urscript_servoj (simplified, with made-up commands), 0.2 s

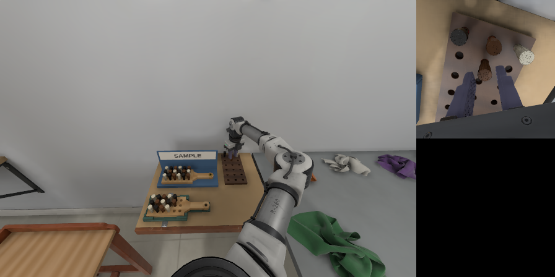R joints 43 94 -103 67 99 -80 -11, 868 -118 62, 0 -1 -100, 55 -83 1, 28. Torso joints 641. Base. Camera 257 4 647, 80 3 -60, 4 -100 0
servoj([0.7529, 1.6474, -1.7920, 1.1684, 1.7214, -1.3987, -0.1935])
rq_move(190)
set_torso([0.641])
set_base([0.000, 0.000, 0.0000])

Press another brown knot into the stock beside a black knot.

servoj([0.7526, 1.6363, -1.7954, 1.1676, 1.7126, -1.3907, -0.1927])
